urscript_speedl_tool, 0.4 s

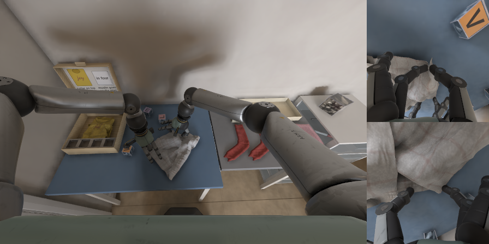R -39 700 459, -22 97 6, -94 -23 24, 59, tips 0 -39 144, 23 102 129, 0 38 146, -23 103 129. L -186 656 338, 0 100 -1, -60 1 80, 0, tips 0 12 144, 23 -78 145, 0 -6 145, -23 -89 140. Base. Head 0 52. Camera 1547, 0 79 61, 100 0 0

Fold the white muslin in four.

speedl(in_tool([0.000, 0.000, 0.000, 0.00, 0.00, 0.00]), a=5) # right
rq_move(132) # right
set_thumb([0.000, -0.001, 0.002]) # right
set_index([0.000, 0.000, 0.000]) # right
set_middle([0.000, 0.000, 0.000]) # right
set_ring([0.000, 0.000, 0.000]) # right
speedl(in_tool([0.018, -0.013, -0.045, -0.01, 0.01, -0.17]), a=5) # left
rq_move(255) # left
set_thumb([0.000, 0.000, 0.000]) # left
set_index([0.000, 0.000, 0.000]) # left
set_middle([0.000, 0.000, 0.000]) # left
set_ring([0.000, 0.000, 0.000]) # left
set_base([0.000, 0.000, 0.000])
set_head([0.00, 0.00])
